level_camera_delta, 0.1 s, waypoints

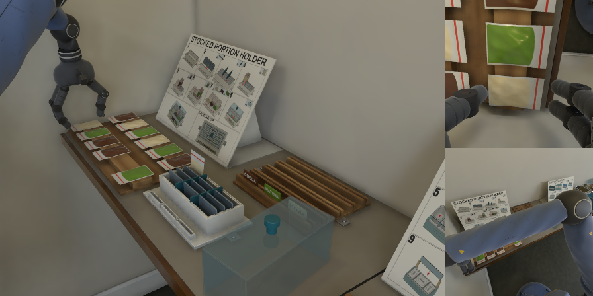R -422 461 1185, -1 99 12, -84 6 -54, 82, tips 0 -53 177, 15 52 178, -15 52 178. Base. Camera 518, 0 44 90, 100 1 0

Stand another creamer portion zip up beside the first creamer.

R498519505500500500501t500500500i500499500m500499500 B499501500
